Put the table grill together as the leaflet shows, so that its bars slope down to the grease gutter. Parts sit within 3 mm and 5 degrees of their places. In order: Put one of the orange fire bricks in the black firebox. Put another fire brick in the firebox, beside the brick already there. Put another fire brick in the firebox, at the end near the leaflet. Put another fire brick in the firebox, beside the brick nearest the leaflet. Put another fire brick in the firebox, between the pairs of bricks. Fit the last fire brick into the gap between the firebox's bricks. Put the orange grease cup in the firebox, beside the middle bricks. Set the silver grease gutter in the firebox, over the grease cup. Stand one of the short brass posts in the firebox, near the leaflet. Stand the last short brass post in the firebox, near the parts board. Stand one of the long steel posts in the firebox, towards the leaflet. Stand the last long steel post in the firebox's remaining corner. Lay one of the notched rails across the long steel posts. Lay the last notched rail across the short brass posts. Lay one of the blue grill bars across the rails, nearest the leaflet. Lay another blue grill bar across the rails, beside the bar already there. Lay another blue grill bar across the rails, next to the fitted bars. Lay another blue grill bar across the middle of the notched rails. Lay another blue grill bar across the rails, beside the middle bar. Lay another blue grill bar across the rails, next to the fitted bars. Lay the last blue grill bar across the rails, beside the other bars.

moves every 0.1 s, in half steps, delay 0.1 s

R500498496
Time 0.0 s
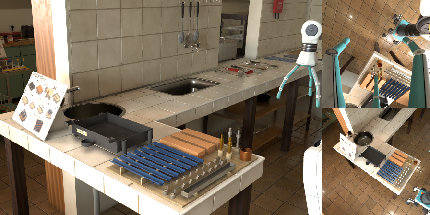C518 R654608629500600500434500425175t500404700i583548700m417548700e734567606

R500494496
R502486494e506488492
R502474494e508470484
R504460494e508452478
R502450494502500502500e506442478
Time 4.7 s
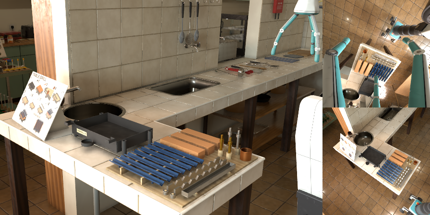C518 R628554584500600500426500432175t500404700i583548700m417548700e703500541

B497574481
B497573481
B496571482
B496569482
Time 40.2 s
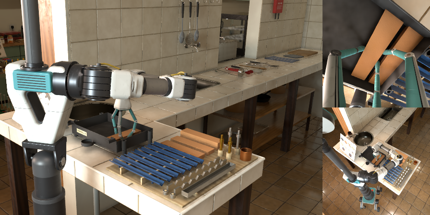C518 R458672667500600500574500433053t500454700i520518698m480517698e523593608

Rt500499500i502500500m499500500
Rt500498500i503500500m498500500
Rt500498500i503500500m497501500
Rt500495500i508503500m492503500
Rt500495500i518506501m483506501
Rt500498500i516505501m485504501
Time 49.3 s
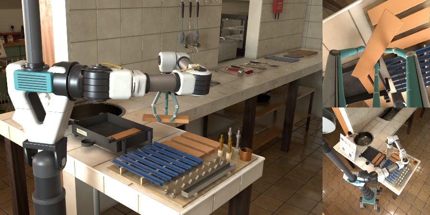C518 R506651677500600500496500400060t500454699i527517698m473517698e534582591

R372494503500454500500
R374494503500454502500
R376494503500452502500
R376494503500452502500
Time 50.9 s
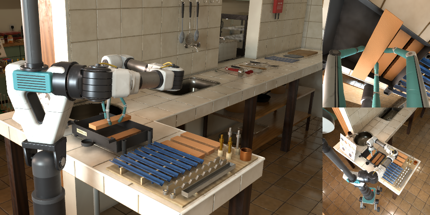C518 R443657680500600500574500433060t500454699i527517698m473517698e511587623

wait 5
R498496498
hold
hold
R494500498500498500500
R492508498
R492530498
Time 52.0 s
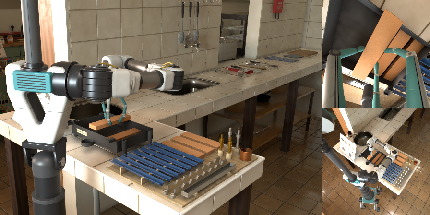C518 R444657680500600500574500433060t500454699i527517698m473517698e511587623

R494550498
R496560498
R500556496
R508540488
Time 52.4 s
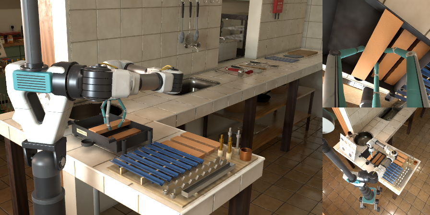C518 R443665680500600499574500433060t500454699i527517698m473517698e510591623

R516524478
R522508474
R524500474
R520496478
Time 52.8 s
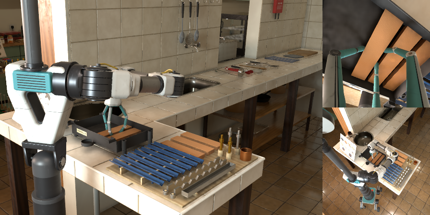C518 R445672678500600500574500433060t500454699i527517698m473516698e513593620

R512496484
R488494506
R460490532
R435490553
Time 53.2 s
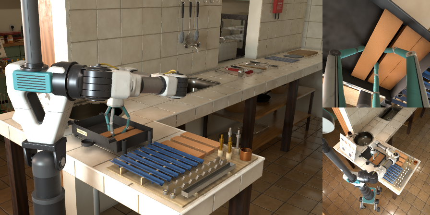C518 R448672675500600500574500433060t500454699i527517698m473517698e515593618

R423490563
R421492565
R423492563
R433494555
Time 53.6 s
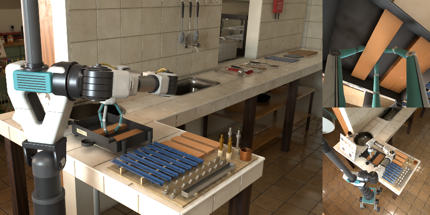C518 R438671684500600499574499433060t500454699i527517698m473516698e503594628

R446496545
R458500534
R468502524
R480502512
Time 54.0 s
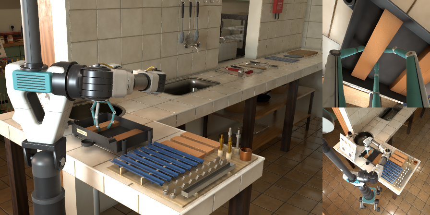C518 R427671695500600499574499433061t500454699i527517698m473516698e492594635

hold
hold
hold
R498498498t500509499i502495500m498495500
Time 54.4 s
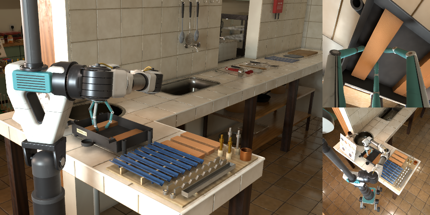C518 R425672696500600500574500433061t500454699i527517698m473516698e490594636

Rt500501500i500501500m500501500
Rt500499500i501500500m499500500
Rt500499500i502500500m498500500
Rt500498500i503500500m497500500
Rt500498500i504501500m496501500
Rt500496500i510504501m490505501
Rt500498500i510505501m490505501
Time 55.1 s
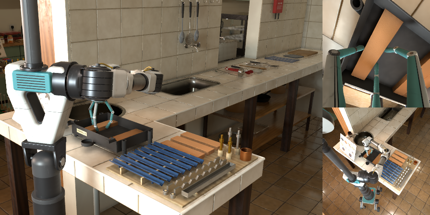C518 R425672696500600500574500433068t500450699i531519698m469519698e490594636

Rt500501500
Rt500503500
Rt500504500
Rt500503500
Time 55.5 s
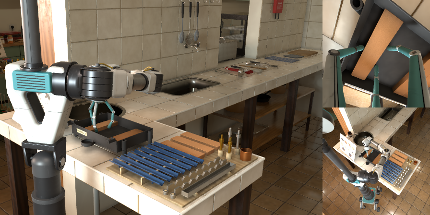C518 R425672696500600500574500433081t500451699i539523699m460523699e490595636

hold
Rt500502500
Rt500502500
hold
R498480498t500503500
R498448498500504500500
R504414496500508500500
R518392494500516500500
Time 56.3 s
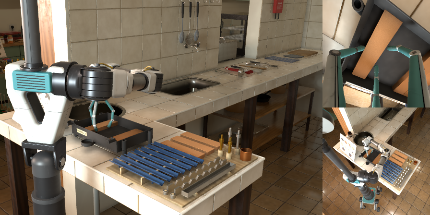C518 R424669697500600500574500433080t500453700i539523699m460523699e490593636

R544400490500524500500t500496500i503502500m497501500
R580430485500532500500
R608464479500538500500
R624484477500540500500
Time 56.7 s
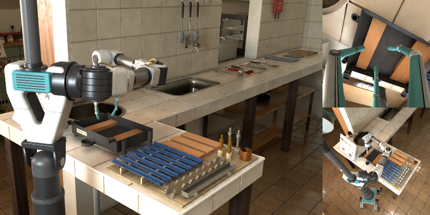C518 R431653695499600500565501424084t500452699i542525699m458524699e496586634

R626492477500542500500
R626496477498542498500
R626498477498542498500
R624498477498542498500
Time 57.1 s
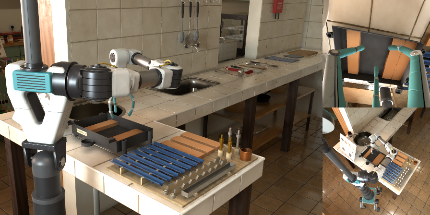C518 R454652692499600501544501410085t500451699i542525699m458524699e511585623

R626498477500542500500
R626498477500542500500e559492431
R628498475500542500500
R626498477500542498500
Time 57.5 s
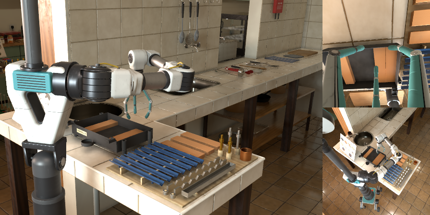C518 R476652688499600500520500402085t500451699i542525699m458524699e522584611

R626498477500542498500
R626498477500540498500
R626496475500540500500
R626496475500542500500
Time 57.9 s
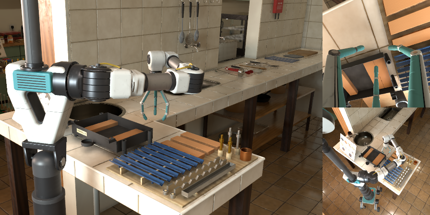C518 R496652684500600500498500400085t500451699i542525699m458524699e530583600

R626496475500542500500
R626496477500542498500
R626496477500540498500
R626496477500540498500
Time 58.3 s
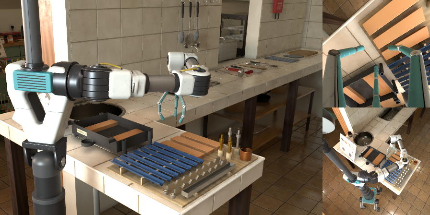C518 R521652680499600500470500405085t500451699i542525699m458524699e534583591

R624504477500542498500
R622514477500542498500
R602538481500540498500
R570568487500534498500
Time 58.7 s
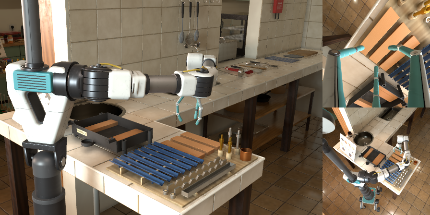C518 R543653676500600500447500415085t500451699i542525699m458524699e536583587

R536584492500524498500
R514580496500514498500
R502556498
R496530496
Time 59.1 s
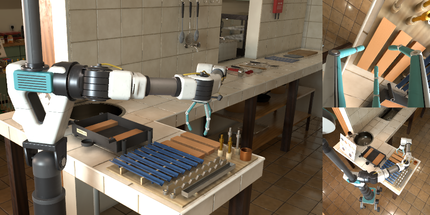C518 R553666674500600500434499425085t500451699i542525699m458524699e536587587

R496508498
hold
hold
hold
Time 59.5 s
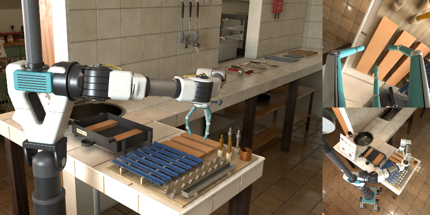C518 R554670674500600500433500426085t500451699i542525699m458524699e536588587

R494516498
R492536498e496508508
R492548498e494514508
R496542500502502500500
R496526500
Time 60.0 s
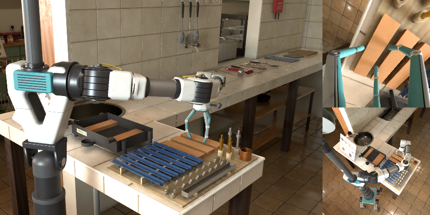C518 R553675674500600500433500425085t500451699i542525699m458524699e535589587

hold
R496500498
Rt500503500i498498500m503499500
Rt500508500i493495500m507496500
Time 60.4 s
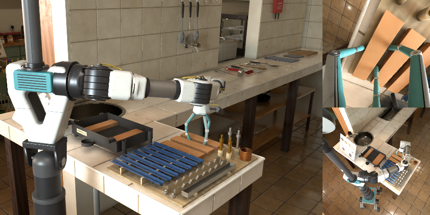C518 R553679675500600500433500426085t500451699i542525699m458524699e535591587

Rt500512500i490494500m510494500
Rt500501500i490494500m510494500
Rt500505499i496497499m505497499
Rt500514497i489492497m512491497
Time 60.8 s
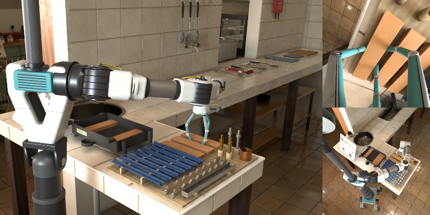C518 R553679675500600501433500426071t500456700i535521699m465521699e535591587

Rt500524495i481487495m519486495
Rt500524495i482486495m518485495
Rt500528494i484483495m516482495
Rt500525496i489482496m512481496
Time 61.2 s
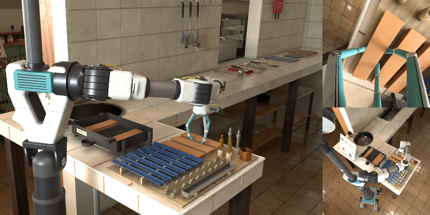C518 R553679675500600500433500426058t500457699i525520698m475520698e535591587

Ri490481496m511481496
Ri491480496m510480495
Rt500526495i492480496m509480495
hold
Ri493480496m508480496
hold
R498490498500498500500t500525496i496480497m505480497
R498466498500496500500t500524496i499482498m502481497
R496434498500490500500t500523496i500483498m501483497
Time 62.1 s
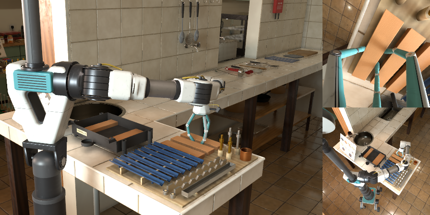C518 R553678674500600500433500426057t500456699i525517698m475518698e535591587

R486398500500484500500t500523496i500485498m500484498
R472378498500478500500t500522496i500486498m500485498
R448380502500470500500m500486498
R424398503500462500500t500521497i501487499
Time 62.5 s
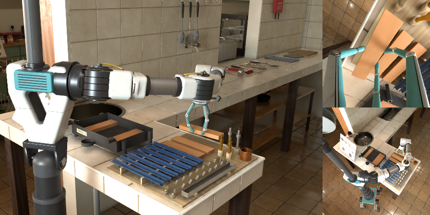C518 R551663675500600500441500419058t500455699i526517698m475517698e536586586

R398430505500458500500
R382458507500458500500m499487499
R372480507500458500500
R370488507500456500500
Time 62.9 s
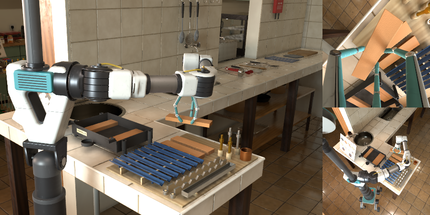C518 R534652676500600500462500407059t500455699i526517699m474517699e537582586

R368494507500456500500
R368494507500456500500
R370494507500456500500
R370494507500456500500e480502542
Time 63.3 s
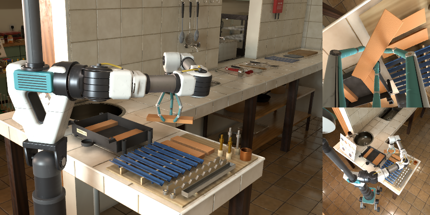C518 R511652678500600500488500401059t500455699i526517699m474517699e535583591

R372494507500456502500e476500548
R372494507500456502500e474504548
R374494505500454502500e470504552
R374494505500454500500
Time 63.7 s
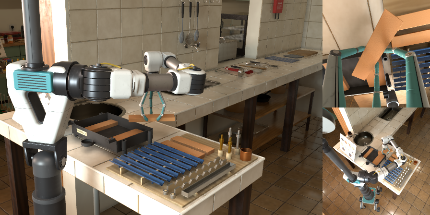C518 R490652679500600500515500401059t500455699i526517699m474517699e530583599

R376494505500454500500
R378494507502456500500
R380494505502456502500
R382494505502456502500
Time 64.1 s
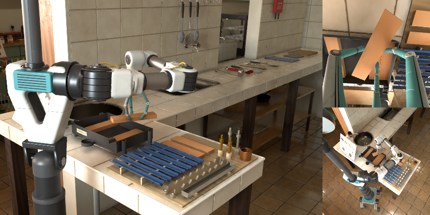C518 R468652681500600500541500409059t500455699i526517699m474517699e523584610

R382494505500456502500
R386496507500456500500
R398500505500460500500
R418508503502468500500
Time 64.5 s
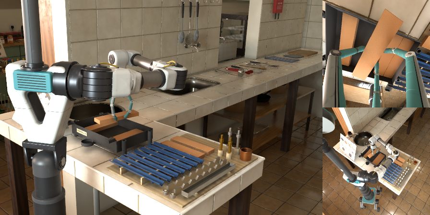C518 R449652683500600500564500423059t500455699i526517699m474517699e514585621

R446520499502478500500
R472530500502486502500
R488524498
hold
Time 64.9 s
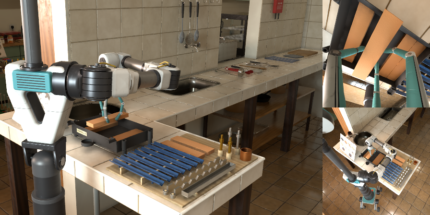C518 R440656683500600500574500432059t500455699i526517699m474517699e508587626

hold
R496494498500500500500
hold
hold
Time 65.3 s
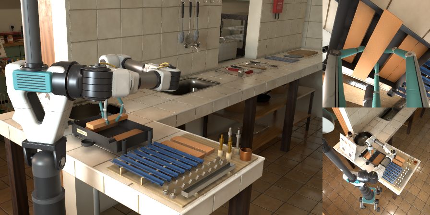C518 R440657683499600500574501433059t500455699i526517699m474517699e508588626

hold
hold
R496508498
R494526500
R494548500500500498500
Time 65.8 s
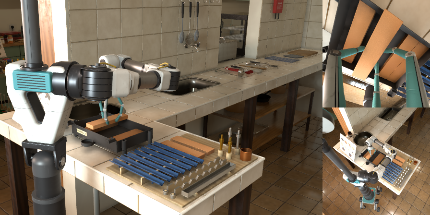C518 R439658683499600500574500433059t500455699i526517699m474517699e507588626

R494560500
R494558502
R488546506
R478526514
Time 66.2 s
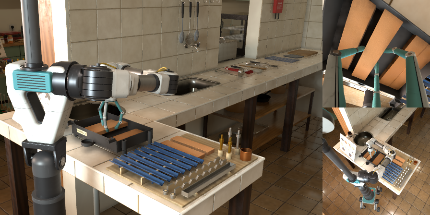C518 R439669684500600500574499433059t500455699i526517699m474517699e506593626

R468510522
R466500526
R466496528
R470494522
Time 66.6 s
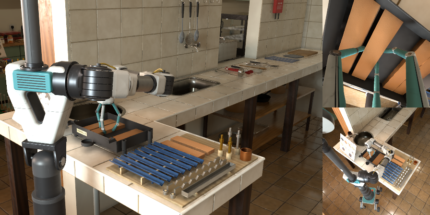C518 R434672688500600500574499433059t500455699i526517699m474517699e502595629

R476494516
R490496504
R500498496
R504498492
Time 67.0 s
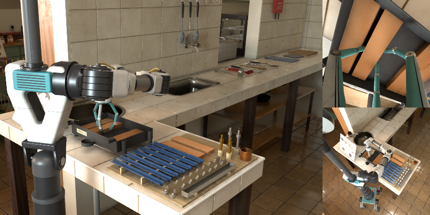C518 R431672690500600500574500433059t500455699i526517699m474517699e497595632

hold
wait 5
R500496498
hold
hold
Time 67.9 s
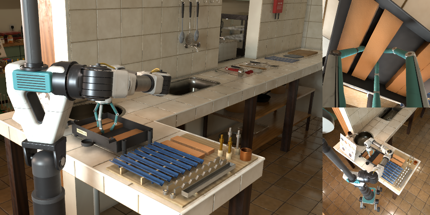C518 R432672690500600500574500433059t500455699i526517699m474517699e499595631

hold
R498500498t500516498i499493499m501493499
Rt500505500i500497500m500497500
Rt500499500i501500500m499500500
Rt500499500i502500500m498500500
Rt500499500i503500500m497500500
Rt500498500i503501500m497501500
Rt500495500i507503500m493503500
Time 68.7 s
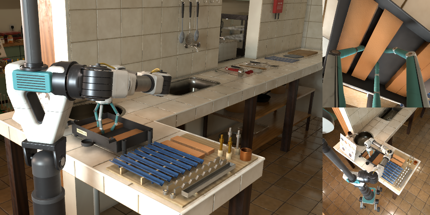C518 R432672690500600500574500433063t500452700i528518699m473519699e499595631

Rt500495500i512505501m488505501
Rt500498500
Rm494502500
Rt500498500m498500500
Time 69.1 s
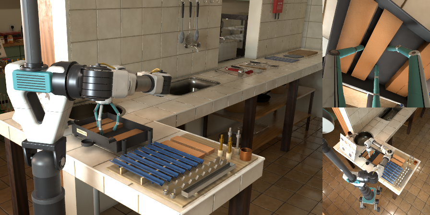C518 R432673690500600500574500433082t500449700i539523700m461524700e499595631

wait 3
Rt500497500
R494496500
hold
hold
Rt500496500
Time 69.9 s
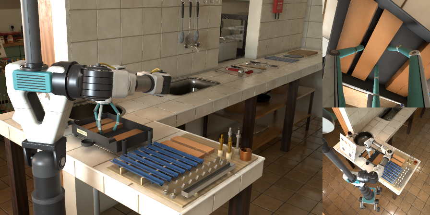C518 R432672690500600500574500433083t500450700i540524700m460524700e499595631

hold
Rt500495500
R496492500
R496466500500504500500
R498432498500506500500t500495500
R506400496502512500500t500495500
R522390490500520500500t500498500i503501500m497501500
